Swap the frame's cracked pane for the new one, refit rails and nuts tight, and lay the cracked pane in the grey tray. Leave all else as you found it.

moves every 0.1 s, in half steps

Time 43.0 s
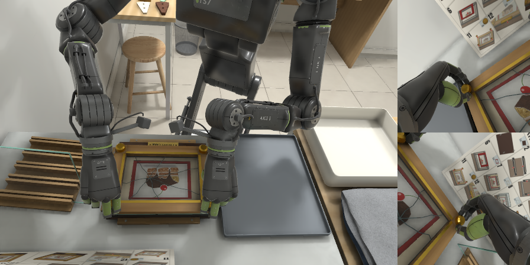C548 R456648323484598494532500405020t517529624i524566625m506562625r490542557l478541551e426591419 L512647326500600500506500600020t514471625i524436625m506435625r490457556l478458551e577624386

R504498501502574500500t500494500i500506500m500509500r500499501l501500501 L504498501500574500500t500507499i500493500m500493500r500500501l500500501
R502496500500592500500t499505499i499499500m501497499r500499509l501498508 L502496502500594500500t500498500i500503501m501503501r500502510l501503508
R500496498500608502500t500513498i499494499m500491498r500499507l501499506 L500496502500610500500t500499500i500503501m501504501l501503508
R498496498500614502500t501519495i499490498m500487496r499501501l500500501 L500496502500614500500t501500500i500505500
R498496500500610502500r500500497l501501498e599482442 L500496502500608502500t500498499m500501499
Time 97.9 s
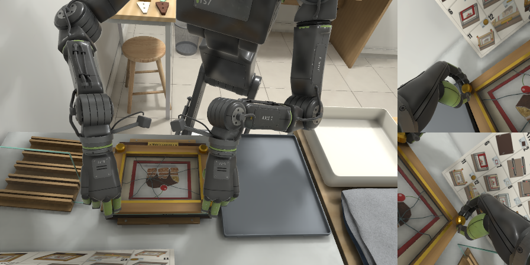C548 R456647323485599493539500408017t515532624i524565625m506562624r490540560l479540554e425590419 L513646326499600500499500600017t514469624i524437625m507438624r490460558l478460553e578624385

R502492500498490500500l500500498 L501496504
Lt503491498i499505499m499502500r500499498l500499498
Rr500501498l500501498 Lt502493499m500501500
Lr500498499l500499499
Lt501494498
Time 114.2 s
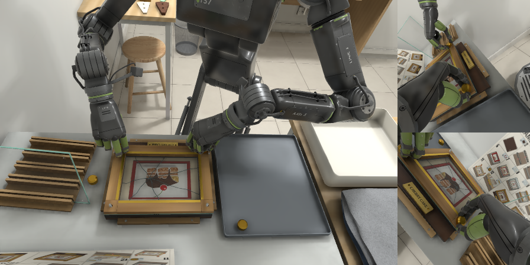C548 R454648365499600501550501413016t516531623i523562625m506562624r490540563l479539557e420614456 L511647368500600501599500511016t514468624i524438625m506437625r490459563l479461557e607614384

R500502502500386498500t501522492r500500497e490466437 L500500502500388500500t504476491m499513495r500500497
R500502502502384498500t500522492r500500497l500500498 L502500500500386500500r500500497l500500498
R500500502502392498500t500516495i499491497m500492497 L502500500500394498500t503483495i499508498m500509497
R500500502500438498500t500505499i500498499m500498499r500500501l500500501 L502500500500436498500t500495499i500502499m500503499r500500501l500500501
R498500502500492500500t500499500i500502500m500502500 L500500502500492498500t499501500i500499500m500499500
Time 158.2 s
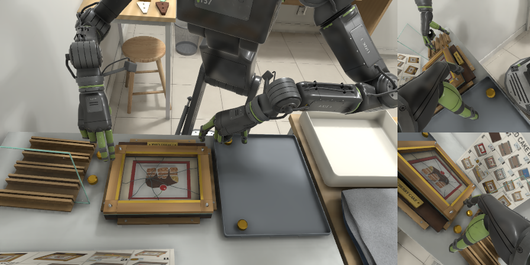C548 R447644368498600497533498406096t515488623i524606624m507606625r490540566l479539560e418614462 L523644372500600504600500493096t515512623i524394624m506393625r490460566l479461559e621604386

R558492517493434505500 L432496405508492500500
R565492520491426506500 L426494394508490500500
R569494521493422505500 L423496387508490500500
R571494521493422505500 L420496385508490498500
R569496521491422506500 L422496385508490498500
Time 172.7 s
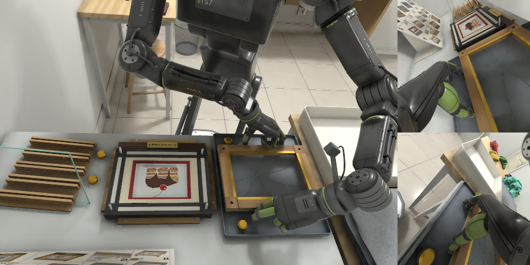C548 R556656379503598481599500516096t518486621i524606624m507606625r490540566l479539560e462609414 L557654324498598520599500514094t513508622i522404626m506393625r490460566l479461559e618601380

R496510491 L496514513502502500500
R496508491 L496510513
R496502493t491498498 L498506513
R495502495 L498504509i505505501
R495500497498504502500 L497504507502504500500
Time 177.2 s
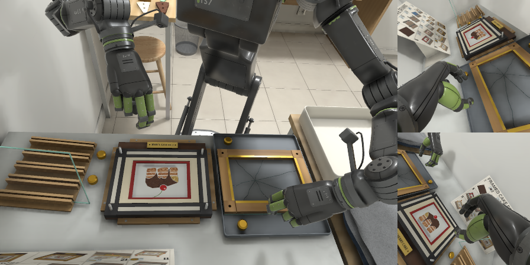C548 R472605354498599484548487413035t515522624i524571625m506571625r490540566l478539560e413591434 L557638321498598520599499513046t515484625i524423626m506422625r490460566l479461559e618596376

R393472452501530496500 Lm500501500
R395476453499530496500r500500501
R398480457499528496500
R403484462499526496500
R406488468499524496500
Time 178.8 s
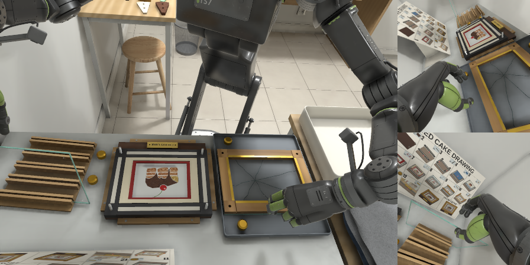C548 R409603331499599486496486401034t515522624i524571625m506571625r490540566l479539560e409583434 L557638321498598520599499513046t515484625i524423626m506423625r490460566l479461559e619596376

R500498502
hold
L496498501
hold
hold
hold
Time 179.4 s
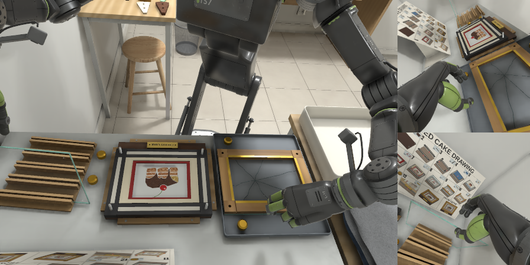C548 R409603331499599486495486401034t515522624i524571625m506571625r490540566l479539560e409583434 L556638320498598520599499513046t515484625i524423626m506423625r490460566l479461559e618596376

R497514507
R494530509t500504500i500496500m500495500
R493536507
R496534503t499504500i500496500m500495500
R500532502t499500500i500501500m501500500
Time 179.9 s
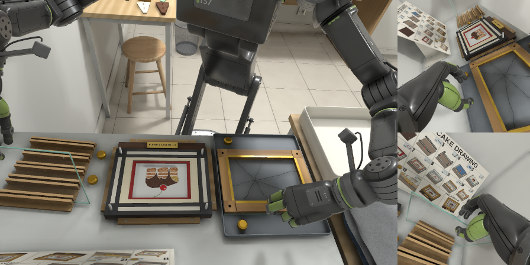C548 R408611332499599486495486401026t515526624i524567625m506566625r490540566l479539560e409586436 L556638320498598520599499513046t515484625i524423626m506423625r490460566l479461559e618596376

R502530502t501511498i499495499m500495499r500500498l500500499
R500522502t500502500i500498500m500499500r500500499l500501500
R500514502t501511497i499494499m500494498r500500499l500500499
Rt499497501i500502501m500501501r500500501l500500501
Ri501501501m500502501
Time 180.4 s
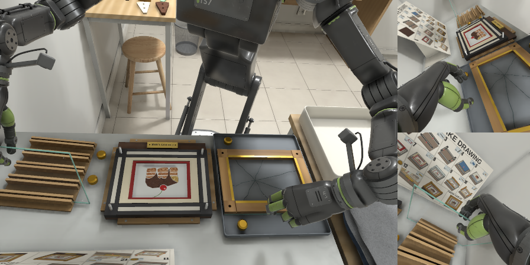C548 R409616332499599486496486401017t515532623i523565625m506563625r490540566l479539560e410589437 L557638320498598520599499513046t515484625i524423626m506423625r490460566l479461559e618596376

Rt499499502i501497501m500497501
Rt500503501
Rt500505500i500493500m500495500
Rt500506500i500493500m500495500
Rt500506500i500493500m500495500
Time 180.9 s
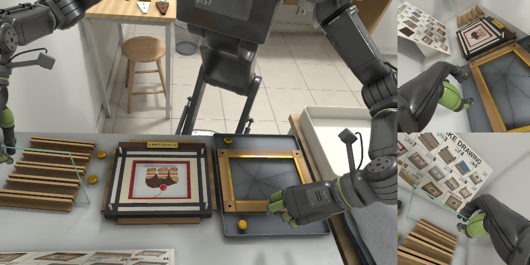C548 R409616332499599486496486401006t515536625i524557626m506557625r490540566l479539560e410589437 L557638320498598520599499513046t515484625i524423626m506423625r490460566l479461559e618596376

Rt500505500i500493500m500495500
Rt500506500m500495500
R498496502t501511496i498493497m500495498l500500499
R499492504t504533483i495483491m499486491r500500497l500500498
R501484504t508549464i492473484m497477483l501500497
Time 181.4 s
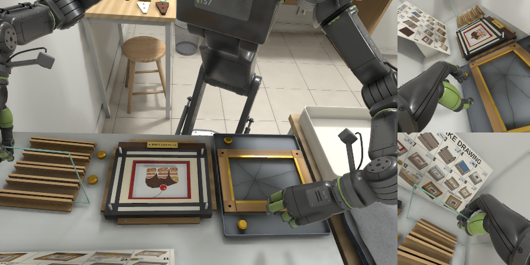C548 R408615332499599486495486401000t515541624i524552626m508553625r490540565l478539559e410589437 L556638320498598520599499513046t515484625i524423626m506423625r490460566l479461559e618596376

R500476502t510552458i492470482m496475481r500500497
R500466502i491469481m495474481r500500497l501501497 L501496504
R500454502m496473481r500500497e495476493
R501450504r500500497l500500498
R501458504500500498500r500500497l500500498
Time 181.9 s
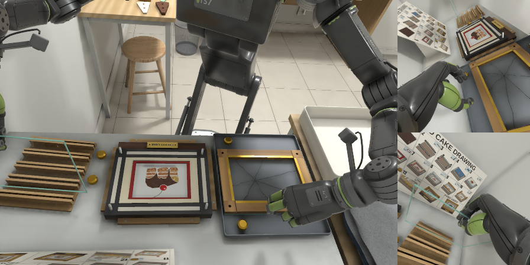C548 R409605332499599486496486401000t515542623i524552626m507553625r490540560l479540555e408584435 L557638321498598520599499513046t515484625i524423626m506423625r490460566l479461559e618596376

R500472502
Rt510550460m497473480r500501497l500501498
hold
hold
R520494510490496500500r499501499l500501499
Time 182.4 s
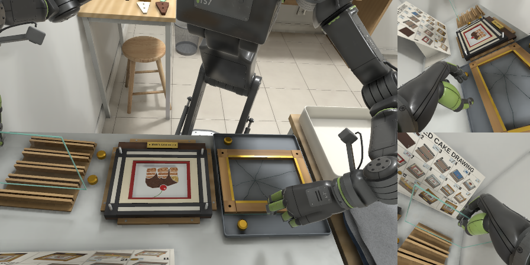C548 R409603332500599485496485401000t515542623i524552626m506553625r490541557l478541552e408583435 L557638320498598520599499513046t515484625i524423626m506423625r490460566l479461559e618596376

R540490519480494502500
R554486526472492501500
R563484528467492500500r500502499
R567488530467490500500
R567494528465490499500
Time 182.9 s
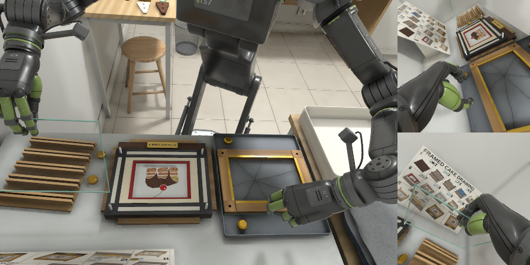C548 R424600337501592461503461408000t515542623i524552626m506553625r490543556l478542551e406592448 L557638321498598520599499513046t515484625i524423626m506423625r490460566l479461559e618596376

R565502528465494499500
R565508530465498499500
R563514530465500499500
R565520532463498497500
R566526534461498498500
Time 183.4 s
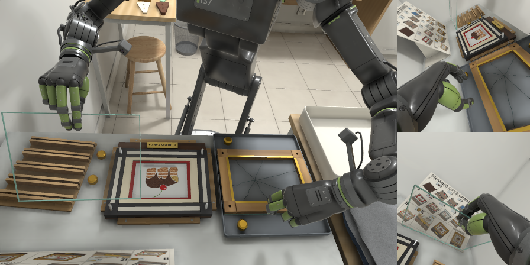C548 R443603344504571430504430429000t515542623i524552626m506553625r490543556l478542551e414609462 L557638321498598520599499513046t515484625i524423626m506423625r490460566l479461559e618596376

R566530534463500499500
R566532534463500499500
R566532534463500499500
R572536537463500499500
R579542539463500497500
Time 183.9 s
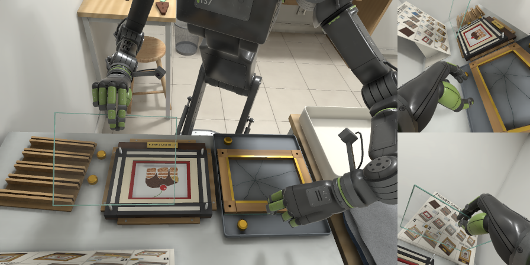C548 R460610352505546411503411454000t515542623i524552626m506553625r490543556l478542551e444632477 L557638321498598520599499513046t515484625i524423626m506423625r490460566l479461559e618596376

R581548539463500497500
R579550537465498499500
R566548534469498498500
R550544527473500497500
R534536518479500498500
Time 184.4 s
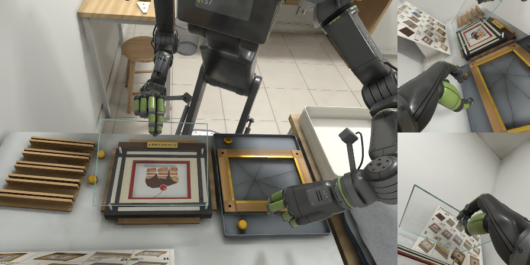C548 R480624361505516401501401484000t515542623i524552626m506553625r490543556l478542551e476636487 L557638321498598520599499513046t515484625i524423626m506423625r490460566l479461559e618596376

R523532512484498499500
R512526508488498500500
R507520507492500500500m497472479l500500499
R503508506
R501500504
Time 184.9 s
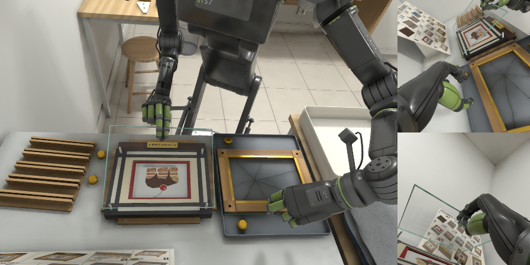C548 R484629362505509401501400491000t514542623i524552626m506553625r490543556l478542551e481636485 L557638321498598520599499513046t515484625i524423626m506423625r490460566l479461559e618596376

hold
hold
hold
hold
R498496500
hold
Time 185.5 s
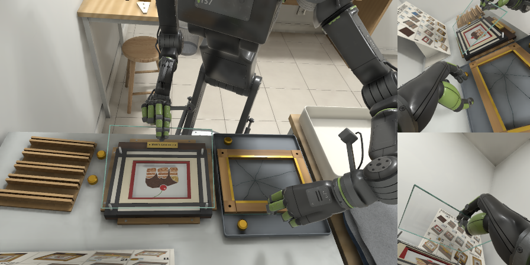C548 R483629362505509401501400491000t514542623i524552626m506553625r490543556l478542551e481636485 L557638321498598520599499513046t515484625i524423626m506423625r490460566l479461559e618596376

hold
hold
R497502505496500499500
R497508507495502495500
R497512507495502493500t511549461
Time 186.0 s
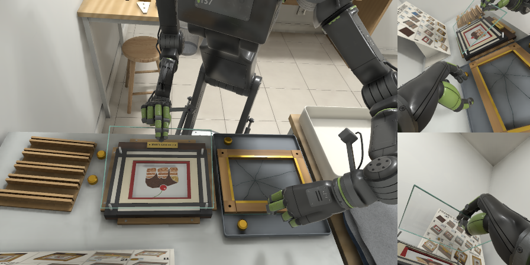C548 R483631363505507400498400493000t515542623i524552626m506553625r490543556l478542551e481636485 L557638321498598520599499513046t515484625i524423626m506423625r490460566l479461559e618596376

R497514507493502495500e497502494
R497510507493502495500e489502494
R497508505
R497504505498500498500
hold
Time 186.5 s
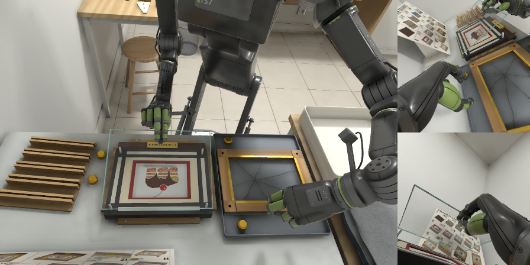C548 R483633363504504400495400496000t515542623i524552626m506553625r490543556l478542551e480636483 L557638321498598520599499513046t515484625i524423626m506423625r490460566l479461559e618596376

hold
R500498502
R502498502
R503500504
hold
R498502502
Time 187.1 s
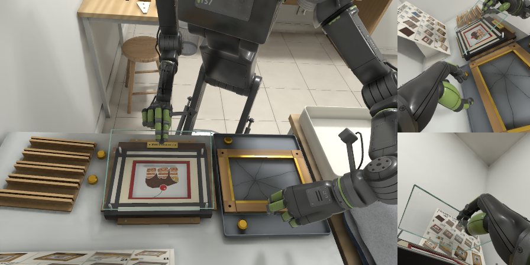C548 R483634364504504400495400496000t515542623i524552626m506553625r490543556l478542551e480636483 L557638321498598520599499513046t515484625i524423626m506423625r490460566l479461559e618596376

R498502502i490468480m497471478
R498502502
R500504502
R498504502
R498506502
